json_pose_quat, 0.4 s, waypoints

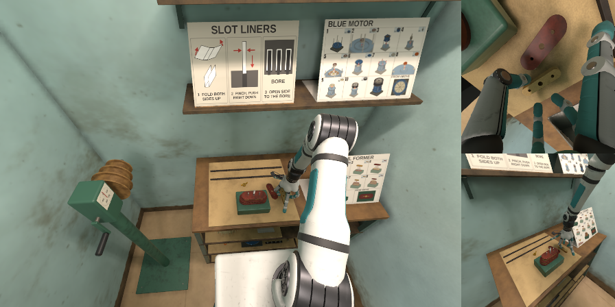R 539 -169 865, 0 0 -100, 0 -100 0, 51, tips 0 -33 146, 111 -36 131, 19 27 146, -20 27 147, -109 -35 133. Base. Camera 22 180 1805, 67 -5 -74, -7 -100 0
{"arm": {"position": [0.539, -0.169, 0.865], "rotation": [0.002, -1.000, 0.001, 0.002], "gripper": 0.051, "thumb": [0.000, -0.033, 0.146], "index": [0.111, -0.036, 0.131], "middle": [0.019, 0.027, 0.146], "ring": [-0.020, 0.027, 0.147], "little": [-0.109, -0.035, 0.133]}, "base": [0.000, 0.000, 0.000]}

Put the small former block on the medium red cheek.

{"arm": {"position": [0.542, -0.175, 0.844], "rotation": [-0.002, -1.000, -0.003, 0.002], "gripper": 0.035, "thumb": [0.000, -0.026, 0.145], "index": [0.112, -0.037, 0.129], "middle": [0.015, 0.021, 0.145], "ring": [-0.014, 0.020, 0.146], "little": [-0.112, -0.037, 0.130]}}
